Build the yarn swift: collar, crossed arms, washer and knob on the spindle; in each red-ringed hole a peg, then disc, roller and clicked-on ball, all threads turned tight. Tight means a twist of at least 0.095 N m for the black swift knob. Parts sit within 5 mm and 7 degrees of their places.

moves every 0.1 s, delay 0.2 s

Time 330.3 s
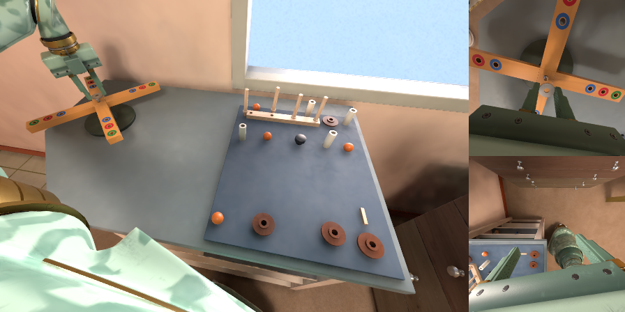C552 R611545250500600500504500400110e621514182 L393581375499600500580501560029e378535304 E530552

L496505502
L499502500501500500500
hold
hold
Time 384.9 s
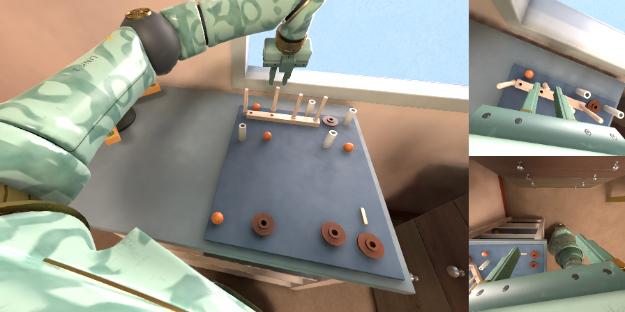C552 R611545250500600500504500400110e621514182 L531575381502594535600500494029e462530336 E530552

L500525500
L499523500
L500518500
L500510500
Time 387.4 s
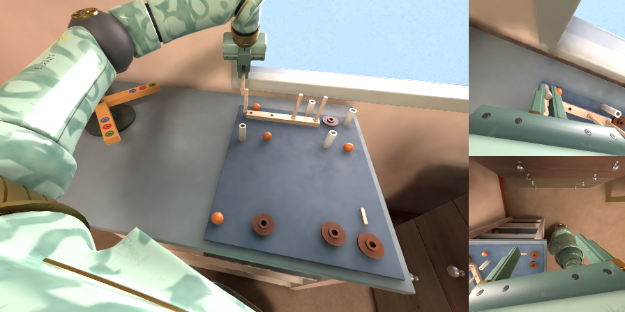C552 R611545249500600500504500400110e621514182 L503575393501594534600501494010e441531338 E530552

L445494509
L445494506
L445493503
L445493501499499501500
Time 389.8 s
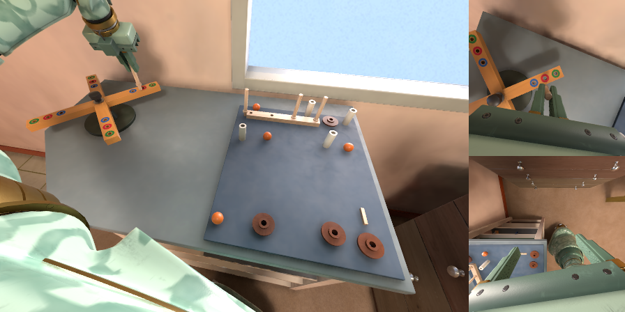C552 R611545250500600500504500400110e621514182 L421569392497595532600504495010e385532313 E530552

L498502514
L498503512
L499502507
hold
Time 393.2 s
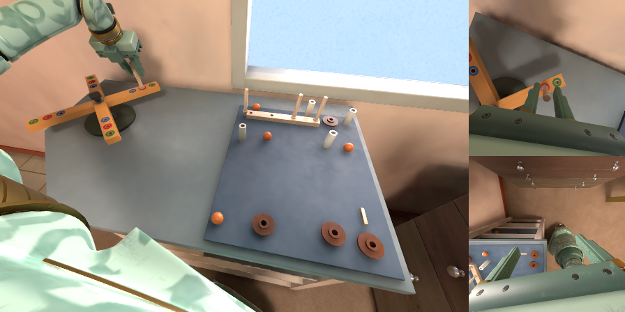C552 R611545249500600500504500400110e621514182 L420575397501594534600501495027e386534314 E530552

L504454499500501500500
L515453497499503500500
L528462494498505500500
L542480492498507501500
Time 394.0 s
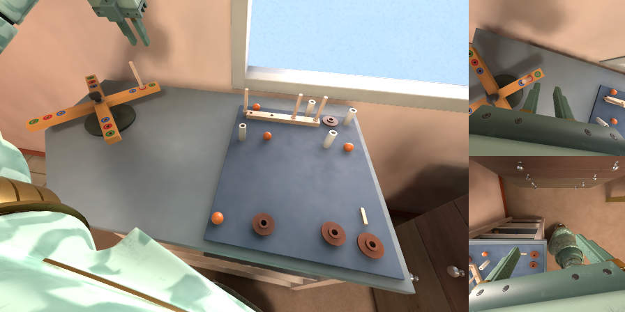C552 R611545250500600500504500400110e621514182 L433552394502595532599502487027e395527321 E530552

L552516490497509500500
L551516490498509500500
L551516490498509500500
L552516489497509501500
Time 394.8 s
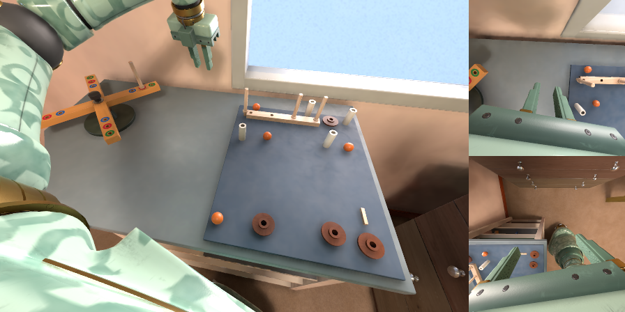C552 R611544249500600500504500400110e621514182 L479565385507597522592503460027e416528333 E530552

L548515490498508501500
L538511492499507500500
L527508494499505500500
L513504497
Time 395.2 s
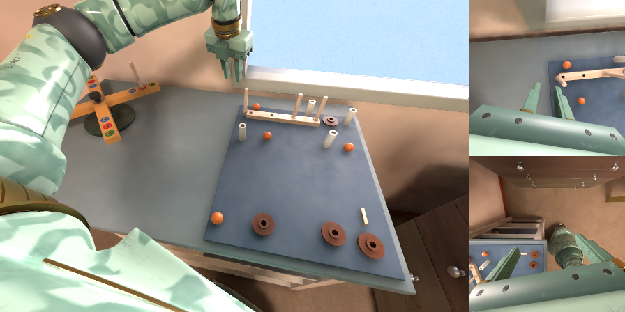C552 R611545249500600500504500400110e621514182 L500572381508598517586502450027e431530337 E530552

L505501499
hold
hold
hold
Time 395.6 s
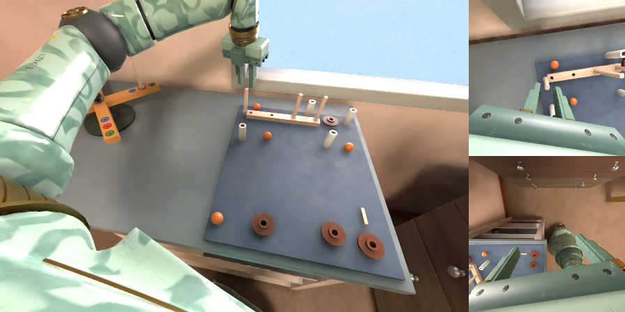C552 R611544249500600500504500400110e621514182 L508575379509598515584501446027e438530338 E530552

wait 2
L500507499
L500515499
L500523499
L499525499
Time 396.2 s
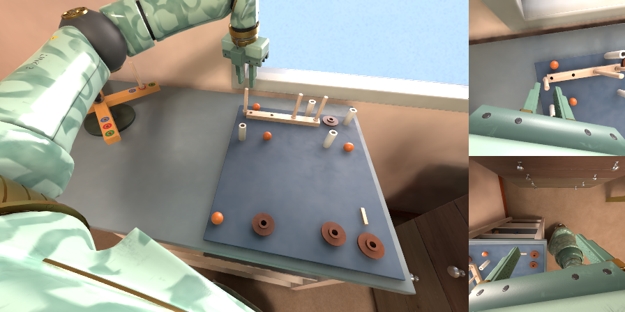C552 R611545249500600500504500400110e621514182 L508576379509598516584501446027e438531338 E530552

L499524500
L500518500
L500511500
hold
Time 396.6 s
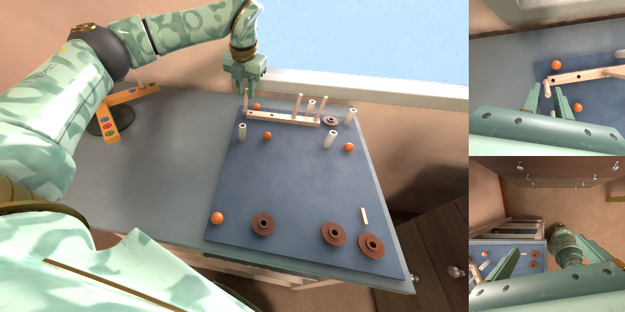C552 R611545249500600500504500400110e621514182 L508584379509598515584501446027e437536338 E530552

hold
L500499499500500500473
hold
hold
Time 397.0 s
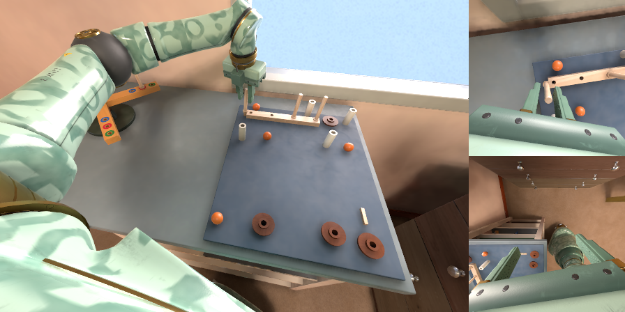C552 R611545249500600500504500400110e621514182 L508588379509598516584501446027e437538338 E530552

hold
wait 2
L499489499
L497478498
L485472494
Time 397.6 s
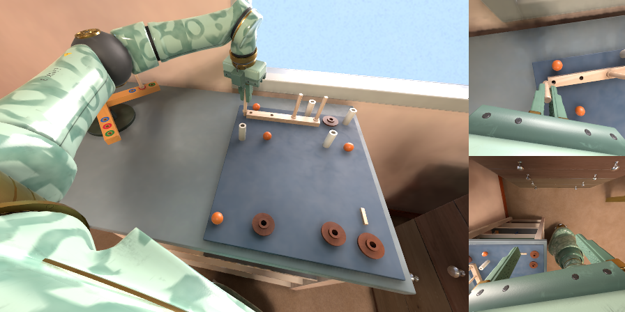C552 R611545249500600500504500400110e621514182 L508588379509598515584501446010e437538338 E530552

L471474489500499500500
L457481485500498500500
L450489482500497501500
L447493481499497501500
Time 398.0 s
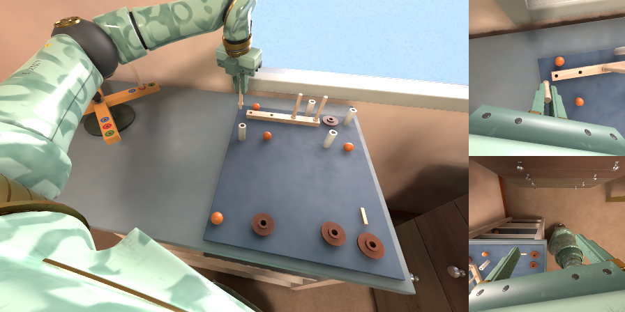C552 R611545249500600500504500400110e621514182 L502579377509598516584501446010e430533338 E530552

L447493480499497501500
L447493480500497501500
L447493480500497501500
L447493480
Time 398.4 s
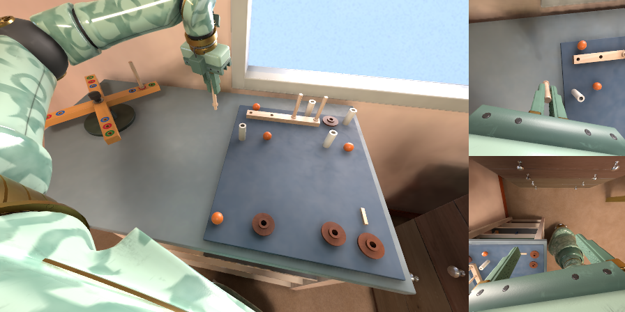C552 R611545249500600500504500400110e621514182 L481575370508598517586502450010e410532331 E530552

L447493480500498500500
L446493480500497500500
L447493480500497501500
L447493480500497501500
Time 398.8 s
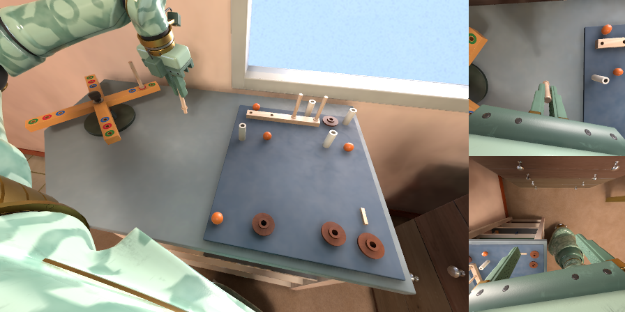C552 R611545249500600500504500400110e621514182 L459572362507598518588502452010e391532319 E530552

L447493480500497501500
L446493480500497501500
L447493481500497501500
L447493481
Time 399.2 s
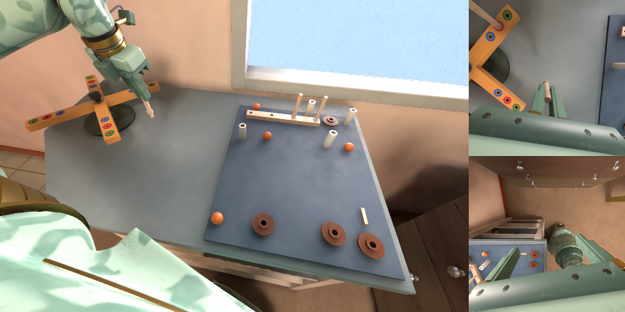C552 R611545249500600500504500400110e621514182 L437569354506598519590503456010e377534302 E530552

L451494482500498500500
L463501486500498500500
L477507491500498501500
L489507496e498504491
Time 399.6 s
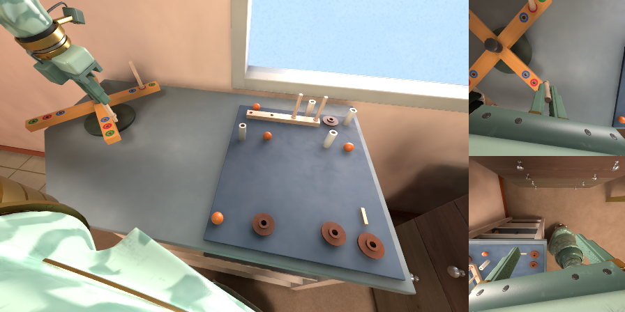C552 R611545249500600500504500400110e621514182 L419566348505598519591504459010e368535283 E530552

hold
L499500500
hold
hold
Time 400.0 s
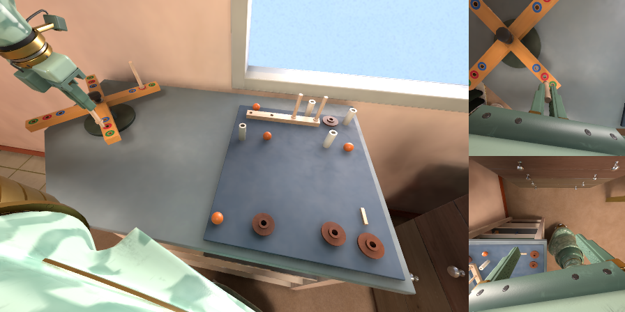C552 R611545249500600500504500400110e621514182 L410568344504598519592504461010e367537277 E530552

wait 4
L500501504
L499502509
L499504509
L500506506
hold
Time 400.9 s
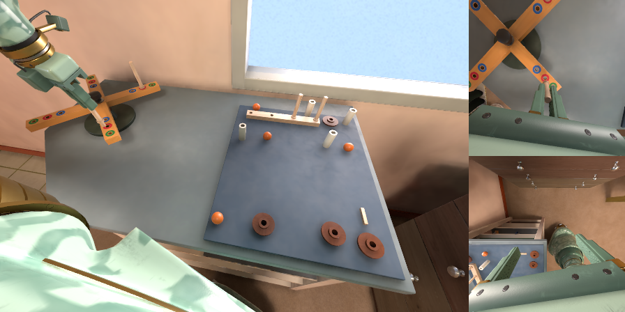C552 R611545249500600500504500400110e621514182 L410569346504598519592504461010e367537279 E530552

hold
hold
L500502500
L500505500
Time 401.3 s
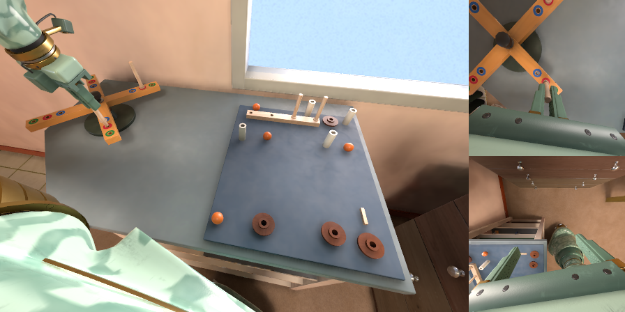C552 R611545249500600500504500400110e621514182 L410571348504598519592504461010e367537279 E530552

L499508499
L499509499
L500510500
L500511500
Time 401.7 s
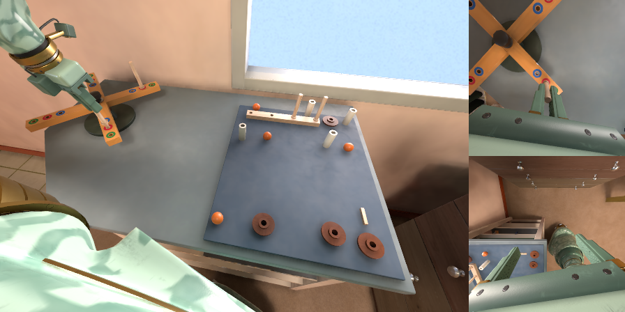C552 R611545249500600500504500400110e621514182 L410573348504598519592504461010e367537279 E530552

L499512500
L499512500
L499509500
hold
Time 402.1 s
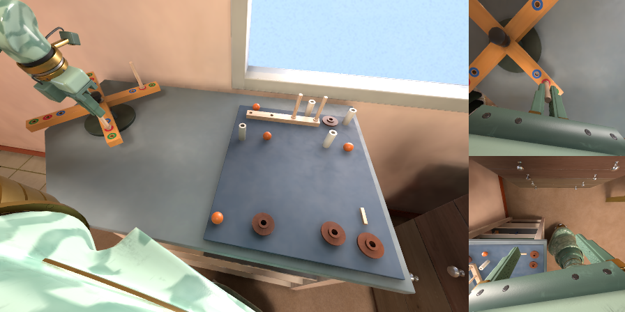C552 R611545249500600501504501400110e621514182 L410577348504598520592504461010e367538278 E530552

hold
L499498501497500499500
L498494502496500498517
L499495502497500498500
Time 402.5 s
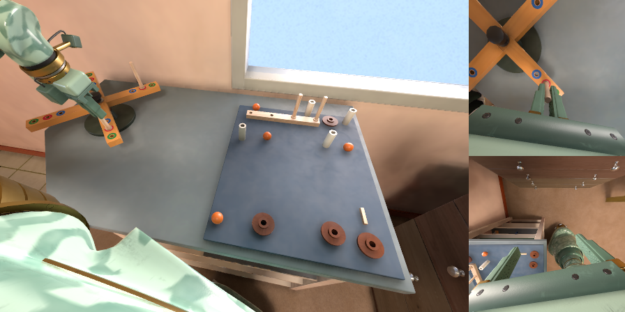C552 R611545249500600500504501400110e621514182 L410578348504598520592505461010e367538278 E530552

L500497500
hold
L500497499
L500489500
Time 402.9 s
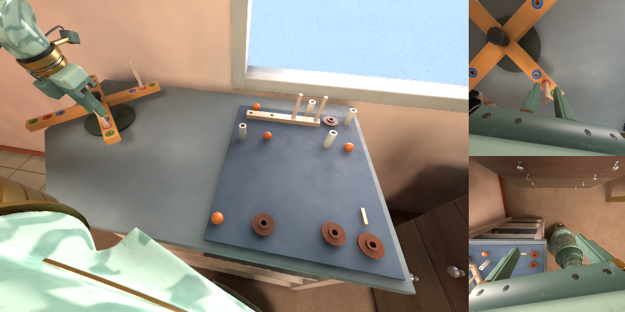C552 R611545249500600500504500400110e621514182 L409576348506599516592501461027e367537279 E530552

L500478500e501498505
L502463500e503495511
L507455501500501500500e505494518
L523463504500503500500
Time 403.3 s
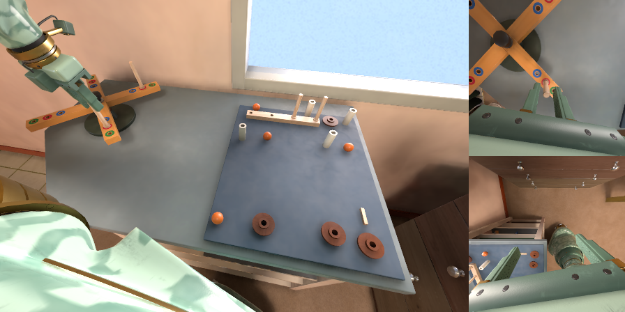C552 R611545250500600500504500400110e621514182 L410570348506599516592501461027e368537280 E530552

L539476508501505499500
L550489509501506499500
L554497509501506499500
L555500510502506499500
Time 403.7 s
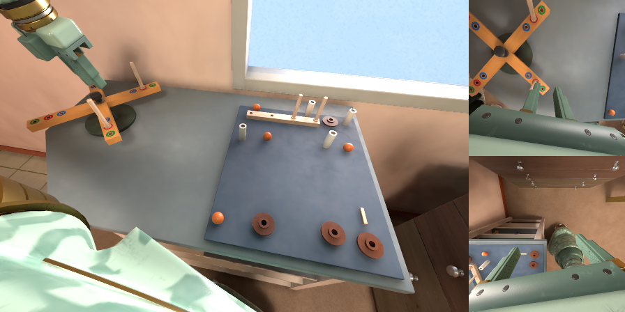C552 R612545250500600500504500400110e621515182 L421557351507598517590501457027e371534291 E530552

L554500510502506498500
L554501510502506498500
L555501510502505498500
L555502510502506498500
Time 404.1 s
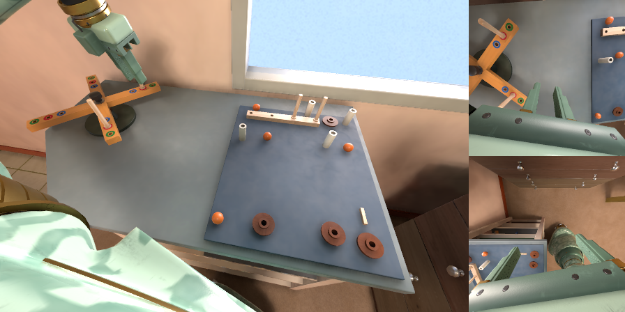C552 R612545250500600500504500400110e621514182 L444557355510598518586500449027e380532306 E530552

L555503510502506498500
L554504510502506498500
L554505510502506498500
L554506510502506499500
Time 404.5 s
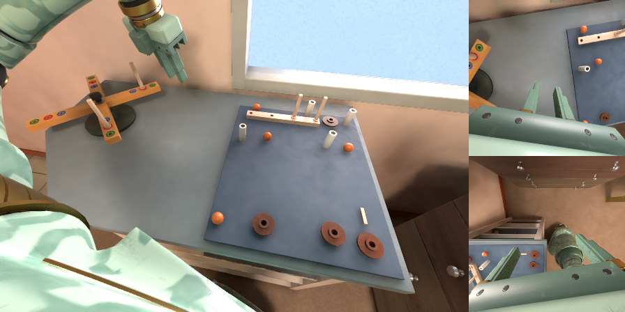C552 R612545250500600500504500400110e621514182 L467558359514597519581500442027e394531321 E530552

L553506510502506499500
L553507510502506498500
L554508510502506498500
L554509510503505498500
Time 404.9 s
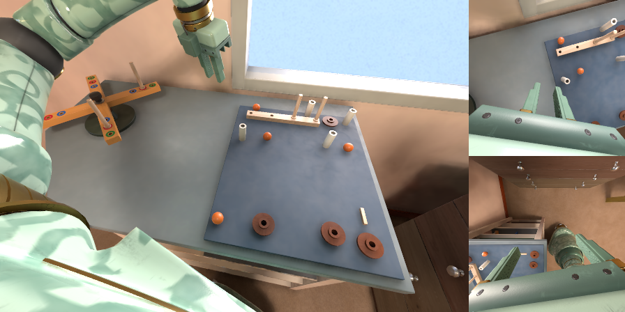C552 R612545250500600500504500400110e621514182 L489560362517597520576500435027e411532332 E530552

L553509510503505498500
L553510510502506498500
L553510511502506498500
L553511511503506498500
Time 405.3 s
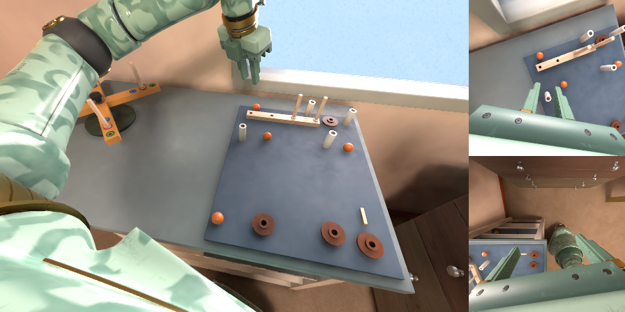C552 R612545250500600500504500400110e621514182 L512564366521596521571500429027e430533337 E530552

L553511510503506498500
L552511510503506498500
L548511510502505498500
L535513508502504499500
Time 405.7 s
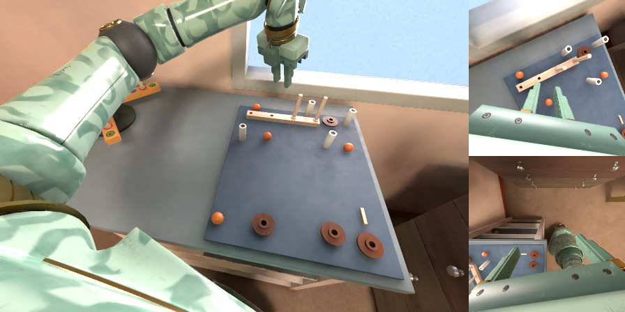C552 R612545250500600500504500400110e621514182 L535569370525595521564500423027e450534338 E530552

L520514505
L508510503502501499500
hold
hold
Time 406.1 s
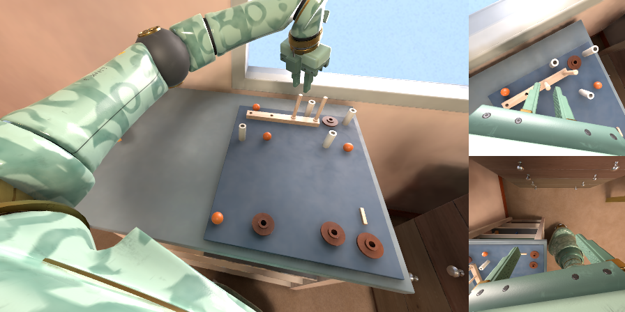C552 R612545250500600500504500400110e621514182 L548574372526594521560501420027e465536335 E530552

hold
hold
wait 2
L501507498
L502515497
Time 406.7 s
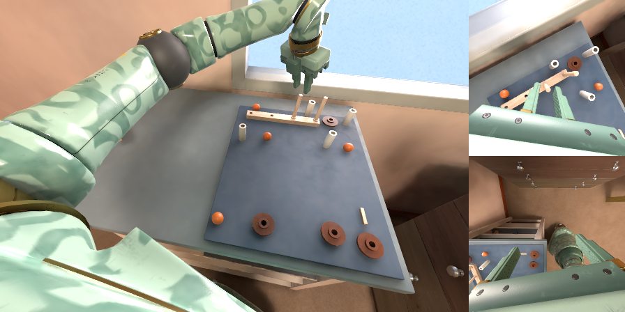C552 R612545250500600500504500400110e621515182 L548575372527594522560501420027e465537335 E530552

L502523497
L500526499
L499524499
L499519500
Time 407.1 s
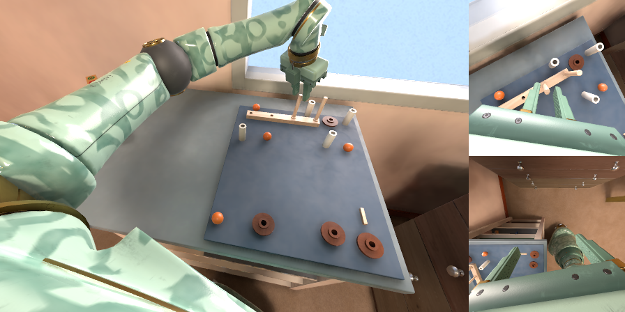C552 R612545250500600500504500400110e621515182 L549580372527594522560501420027e465540335 E530552

L500510500
L500504499
hold
hold
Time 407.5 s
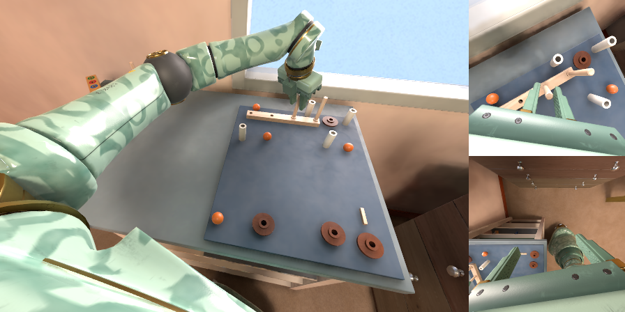C552 R612545250500600500504500400110e621515182 L549589371527594521560501420027e465545335 E530552

L499499500500500500473
hold
hold
hold
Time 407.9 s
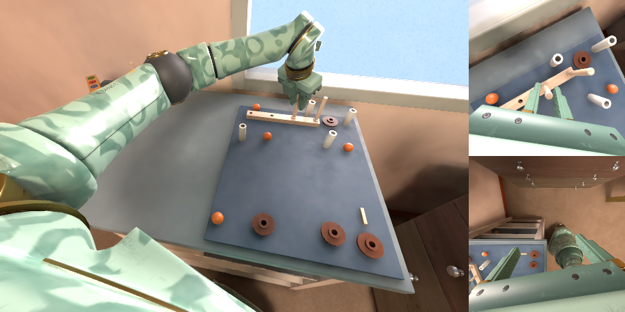C552 R612545250500600500504500400110e621515182 L549589371527594521560501420011e465545335 E530552

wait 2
L500488500
L497477499500499500500
L483471498500496500500
L466474496500492500500
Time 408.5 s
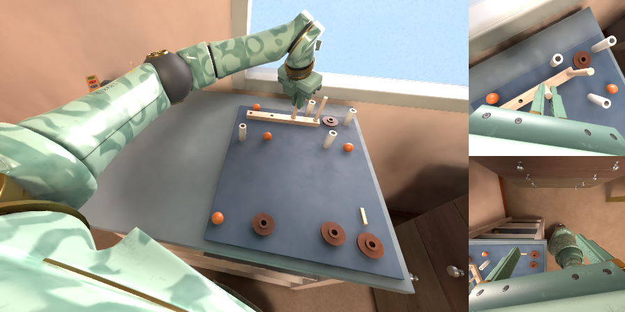C552 R612545250500600500504500400110e621514182 L549587371527594521560501420010e465544335 E530552

L452480496499488500500
L444487495499486500500
L441491494499486500500
L441492494499486500500
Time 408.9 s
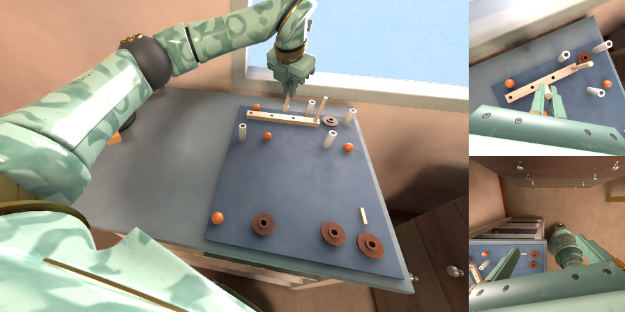C552 R612545250500600500504500400110e621515182 L537577371525594524568501427010e453539338 E530552

L441492494499486500500
L440492494499485501500
L440492494499485501500e452499489
L441492494499485500500
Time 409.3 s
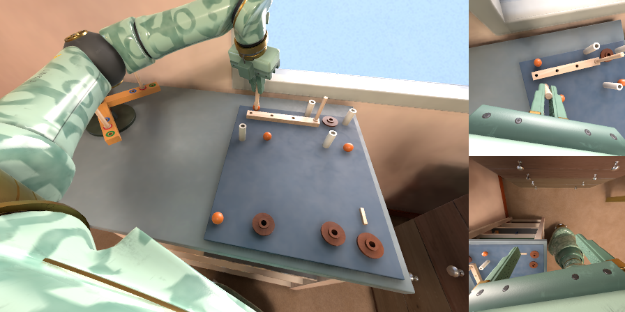C552 R612545250500600500504500400110e621515182 L513573369521593529581500442010e431538338 E530552

L441493494499485500500
L440493493500485500500
L440494493500486500500
L439494494499485500500
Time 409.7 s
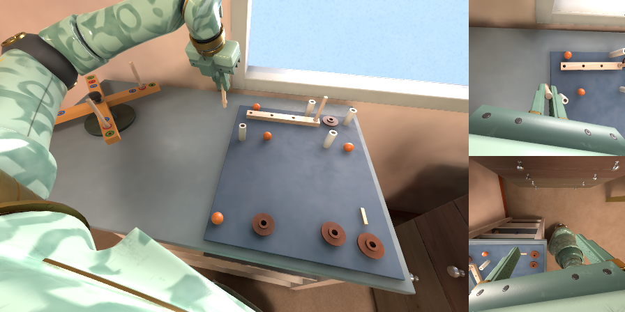C552 R611545249500600500504500400110e621514182 L488570367515593532592499460010e411537332 E530552

L440495494499485501500
L440496493499485501500
L441496493500486500500
L440496494500485500500
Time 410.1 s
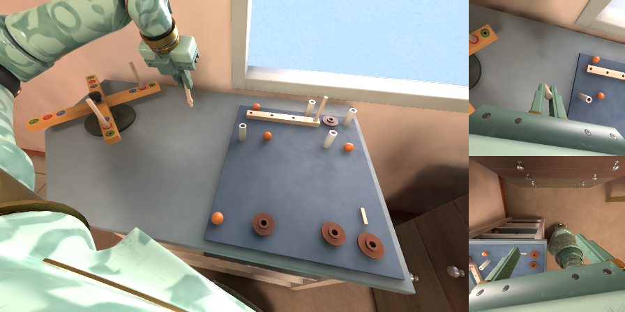C552 R611545250500600500504500400110e621514182 L463567364508593535598499480010e393535320 E530552

L440497494500485500500
L440497494499485500500
L441497493499486500500
L441498493500486500500
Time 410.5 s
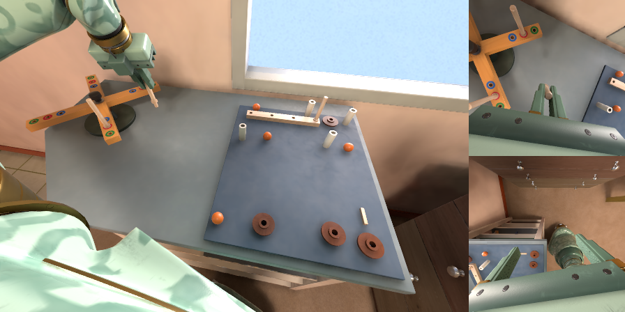C552 R611545250500600500504500400110e621514182 L439566362501593536600498501010e378533304 E530552

L441499493500485500500
L441499493500485500500e487498464
L441499494500485500500e490501468
L441499493500486500500e492500470
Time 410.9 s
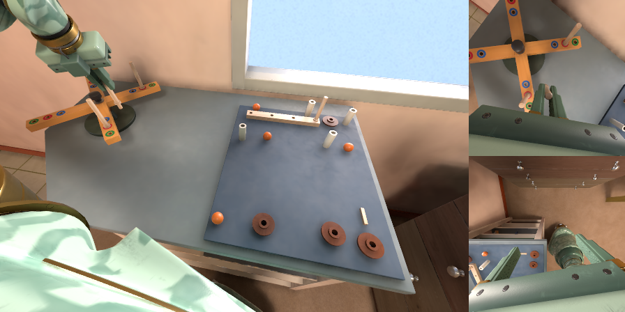C552 R611545250500600500504500400110e621514182 L414565360495594534598498522010e370530287 E530552

L441500493500486500500e494499473
L441500493500485500500e496498477
L442500493500485500500e497499481
L445501494500486500500
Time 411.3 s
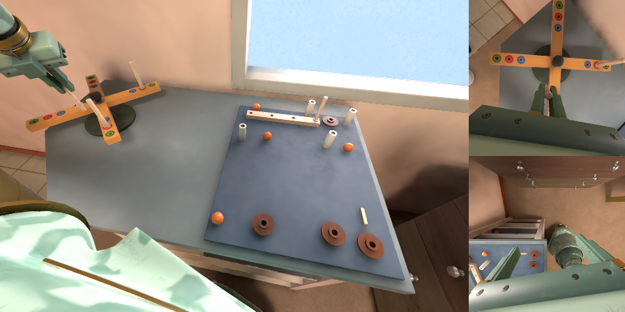C552 R612545250500600501504501400110e621514182 L389565357488594532591497541010e366531274 E530552

L459506495500490500500
L475510497500494501500
L489508499500497501500
hold
